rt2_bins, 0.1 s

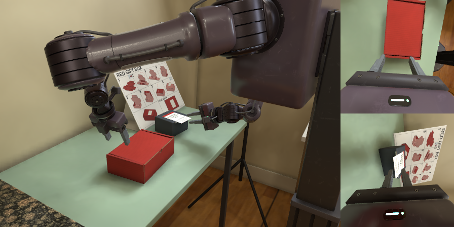R 474 -294 94, 93 -6 -37, 37 -2 93, 23. L 508 129 155, 7 -41 -91, -99 -16 0, 67. Base. Camera -161 763 632, 53 -75 -39, -81 -58 1

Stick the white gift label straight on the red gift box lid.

0 134 128 126 128 128 128 206 128 128 128 128 128 128 99 128 128 128
